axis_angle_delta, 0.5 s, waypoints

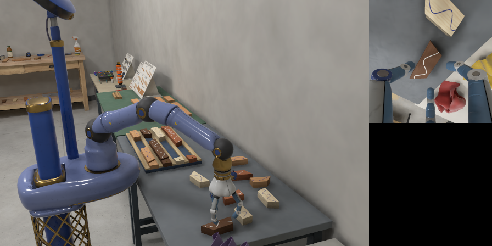R 416 -506 76, -1 0 -100, 13 -99 0, 73, tips 0 -44 147, 38 22 146, -39 22 146. Base. Camera -59 -1550 807, 30 90 -32, 95 -32 -3

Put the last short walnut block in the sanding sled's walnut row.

position: 0.0 0.0 -4.6; rotation: -0.06 -1.00 0.02 0.5; gripper: 7.3; thumb: 0.0 0.0 -0.1; index: 0.0 0.0 0.0; middle: 0.0 0.0 0.0
